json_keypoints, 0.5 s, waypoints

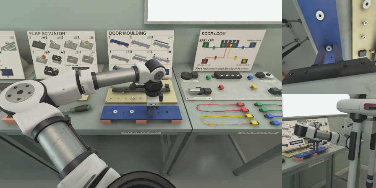R 627 -44 37, -1 0 -100, 100 0 -1, 27. Base. Head 0 44. Camera 252 0 509, 72 0 -69, 0 -100 0
{"arm": {"points": [628.1, -44.9, 156.8, 604.1, -44.5, 36.9, 650.7, -44.3, 36.6]}, "base": [0.0, 0.0, 0.000], "head": [0.005, 0.768]}

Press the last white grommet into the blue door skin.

{"arm": {"points": [642.9, -33.1, 171.4, 617.5, -33.3, 51.7, 665.4, -33.6, 51.1]}, "base": [-0.2, 0.1, 0.000], "head": [-0.011, 0.765]}
